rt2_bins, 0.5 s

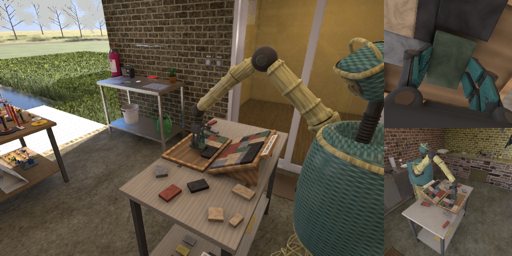R 817 -223 68, 0 0 -100, -2 100 0, 65. Base. Camera 192 806 756, 49 -76 -43, -84 -54 -1

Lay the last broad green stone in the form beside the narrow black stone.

0 124 123 116 128 128 128 130 128 128 128
